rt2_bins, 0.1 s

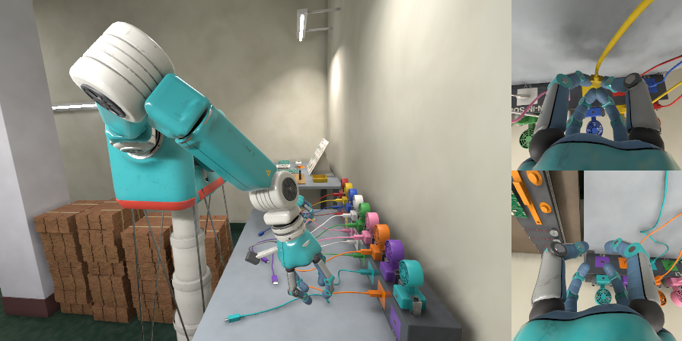R 464 -362 135, 33 7 -94, 52 82 25, 34, tips 0 -24 123, 24 0 123, 0 24 123, -24 0 123. L 448 226 51, 69 17 -71, -60 67 -43, 7, tips 0 15 120, 17 0 121, 0 -5 115, -4 0 115. Base. Camera 466 -827 465, -22 96 -19, 97 22 -5

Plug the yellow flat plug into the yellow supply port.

0 128 128 128 128 128 128 186 128 128 128 128 128 128 128 128 128 128 128 128 128 128 128 128 128 128 255 128 128 128 128 128 128 128 128 128 128 128 128 128 128 128
